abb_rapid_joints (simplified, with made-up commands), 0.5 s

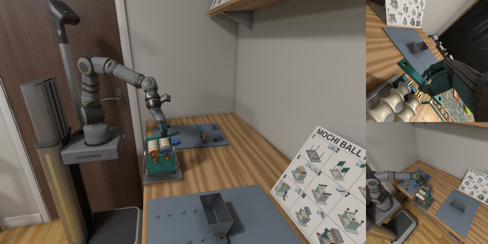R joints 62 11 32 104 134 -49 -106, 410 -303 1019, 1 -1 -100, 19 -98 1, 13, tips 13 26 104, 20 52 105, 5 52 105. Torso joints 522. Base. Camera 405 -1125 1391, 11 92 -37, 99 -13 -5
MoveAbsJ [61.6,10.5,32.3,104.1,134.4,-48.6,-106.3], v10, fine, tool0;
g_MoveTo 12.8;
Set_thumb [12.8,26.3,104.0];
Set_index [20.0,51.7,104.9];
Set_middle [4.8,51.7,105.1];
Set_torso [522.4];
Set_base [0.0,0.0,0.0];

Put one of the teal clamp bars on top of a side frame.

MoveAbsJ [60.3,14.7,29.1,105.8,128.8,-49.0,-95.2], v100, fine, tool0;
g_MoveTo 0.0;
Set_thumb [14.1,43.2,97.9];
Set_index [18.7,43.1,102.1];
Set_middle [4.5,43.1,101.5];
Set_base [0.0,0.1,0.0];
